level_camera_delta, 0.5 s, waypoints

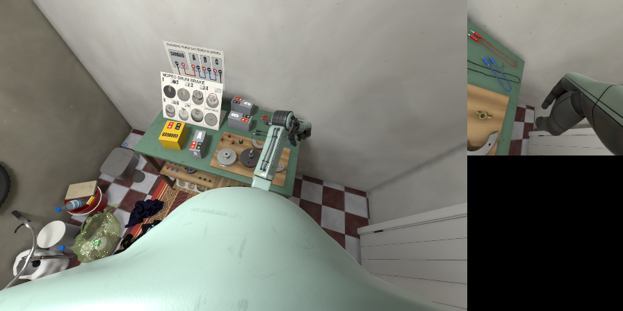R 321 707 507, 27 94 -19, 69 -6 72, 11, tips 20 34 149, 21 75 150, 8 53 89, -13 49 79. Camera 930, 0 86 51, 100 0 0

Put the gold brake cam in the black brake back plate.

R426532536495439488501t500500500i500502500m500500501r500500500
